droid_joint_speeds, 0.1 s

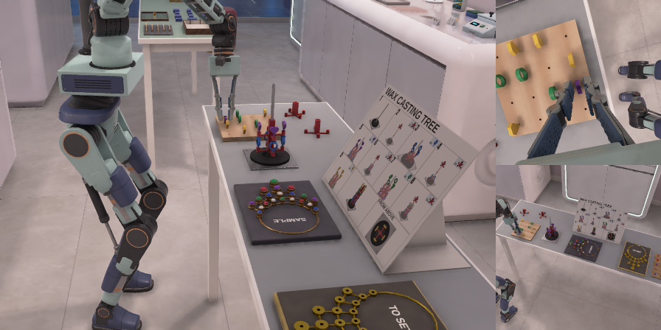R joints 61 52 67 128 -82 63 138, 414 -117 48, 6 -27 -96, -98 -19 0, 20. Torso joints 387. Base. Camera 516 -1766 658, -1 90 -43, 100 3 3

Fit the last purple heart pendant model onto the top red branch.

[-0.01, 0.01, -0.01, 0.00, -0.01, 0.00, 0.01, 0.95, 0.000, 0.000, 0.000, 0.00]
